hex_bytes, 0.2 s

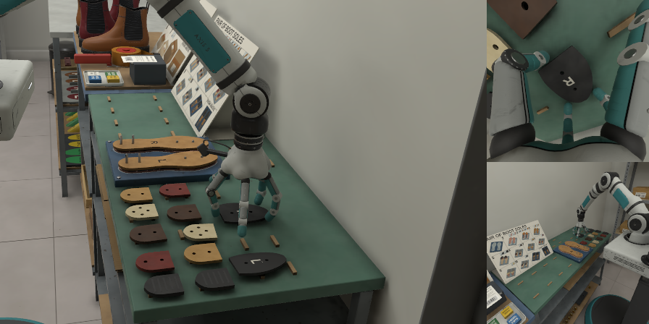R 47 618 1088, 0 100 0, 96 0 29, 100, tips 0 -58 147, 113 -37 129, 34 46 147, -34 48 147, -113 -37 129. Base. Camera 641, 3 42 91, 100 -8 0

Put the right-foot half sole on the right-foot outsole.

8008008008008008008548008C180081A7F27E57B0797800856783800800800800800800800
